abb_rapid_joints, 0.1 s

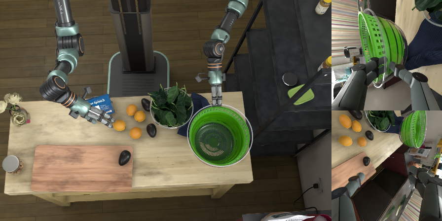R joints 37 -6 92 34 -104 -50, 618 -57 1244, 28 62 -73, 26 69 68, 100, tips 0 -59 146, 12 57 147, -12 58 147. L joints -28 58 123 1 -38 58, 506 400 1133, 86 6 -51, -51 -1 -86, 2, tips 0 13 143, 12 -7 146, -12 -7 146. Torso joints 930. Camera 1072 192 2655, -33 0 -94, -1 100 0
T_ROB_R: MoveAbsJ [37.0,-5.7,92.0,34.1,-104.3,-49.7], vmax, fine, tool0;
T_ROB_R: g_MoveTo 99.6;
T_ROB_R: Set_thumb [0.0,-59.0,145.8];
T_ROB_R: Set_index [11.5,57.4,146.5];
T_ROB_R: Set_middle [-11.5,58.0,147.1];
T_ROB_L: MoveAbsJ [-27.7,57.8,123.3,0.8,-38.0,57.6], vmax, fine, tool0;
T_ROB_L: g_MoveTo 2.4;
T_ROB_L: Set_thumb [0.0,12.9,143.3];
T_ROB_L: Set_index [11.5,-6.7,145.8];
T_ROB_L: Set_middle [-11.5,-6.5,145.7];
Set_torso [929.8];

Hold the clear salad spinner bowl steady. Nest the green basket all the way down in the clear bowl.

T_ROB_R: MoveAbsJ [37.1,-5.6,92.0,34.3,-104.3,-49.8], vmax, fine, tool0;
T_ROB_R: Set_thumb [0.0,-58.7,145.6];
T_ROB_R: Set_index [11.5,57.8,146.5];
T_ROB_R: Set_middle [-11.5,58.4,147.0];
T_ROB_L: MoveAbsJ [-34.1,67.4,113.5,-10.5,-18.7,73.7], vmax, fine, tool0;
T_ROB_L: g_MoveTo 0.0;
T_ROB_L: Set_thumb [0.0,-3.5,137.1];
T_ROB_L: Set_index [11.5,17.0,130.0];
T_ROB_L: Set_middle [-11.5,15.0,131.8];
